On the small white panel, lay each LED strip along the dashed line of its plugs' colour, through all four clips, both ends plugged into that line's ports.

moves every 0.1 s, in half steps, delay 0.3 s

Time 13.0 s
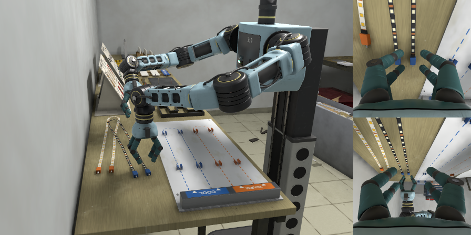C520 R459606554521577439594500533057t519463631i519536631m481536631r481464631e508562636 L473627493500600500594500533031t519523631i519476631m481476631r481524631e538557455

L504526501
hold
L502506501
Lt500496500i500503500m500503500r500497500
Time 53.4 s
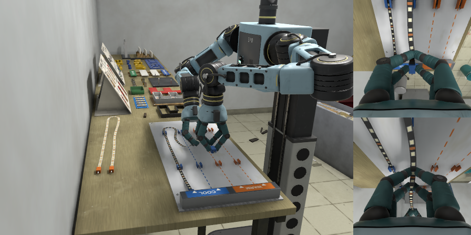C520 R516620516510585449598501520000t518497629i519507630m481503630r481493630e511576619 L526603470501600500598499520000t519507627i519497626m481488630r481513630e588540426

R473504642528500505500 L502526501
R473504642528500505500 L502526501
R473506642528500505500 L502526501
R473506642528500505500 L502526501
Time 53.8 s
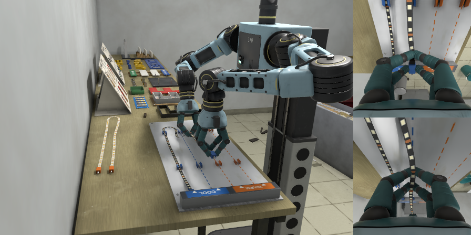C520 R512621539507592462598501520000t518498629i519507630m481503631r481494630e512571634 L526608470501600500598499520000t519507627i519497626m481488630r481513630e588541426

R474508632528500505500e528454567 L503534499
R479510610530500505500 L504554495
R484514584530500505500 L505572493
R489516560528498505500 L504582491
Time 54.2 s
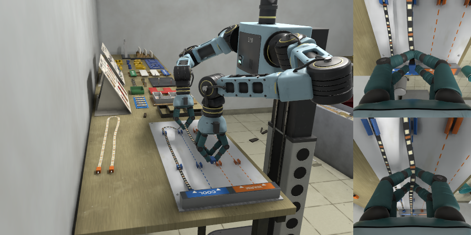C520 R507622561504597476598501520000t518498629i519507631m481503631r481494630e517564649 L526612470500600500598499520000t518507627i519497626m481488630r481513630e587542426

R491516544526500506500 L504580489
R494514532522500504500 L505570491
R498510523516500504500 L507554494
R499506514510500502500 L505532498
